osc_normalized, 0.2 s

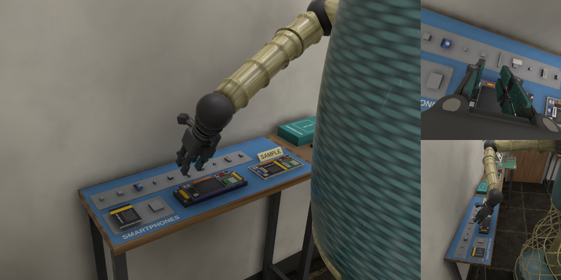R 616 -156 82, 48 -17 -86, -31 -95 1, 33. Camera -2 550 636, 55 -70 -46, -78 -62 2

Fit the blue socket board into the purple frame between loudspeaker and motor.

[0.221, 0.199, -0.009, 0.038, 0.092, -0.001, 0.41]
